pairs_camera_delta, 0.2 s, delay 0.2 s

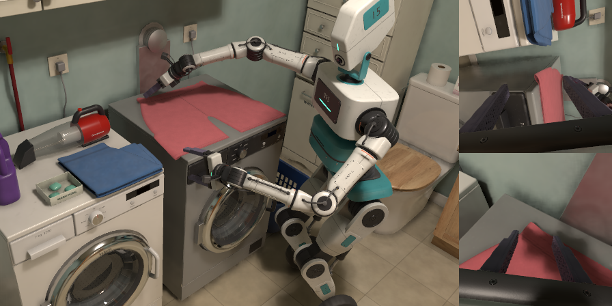R -358 -279 2203, -69 39 61, 41 -48 78, 64. L -151 40 1833, -69 -17 71, -13 -93 -35, 103. Base. Camera 1937, 8 -83 -56

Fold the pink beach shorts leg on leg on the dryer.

R: position x=-15 y=+7 z=+18 grip=-3 | L: position x=-21 y=-11 z=+27 rotation rx=+0.0 ry=+0.1 rz=+0.0 grip=-36 | base forward=+0 left=+0 turn_left=+0.0
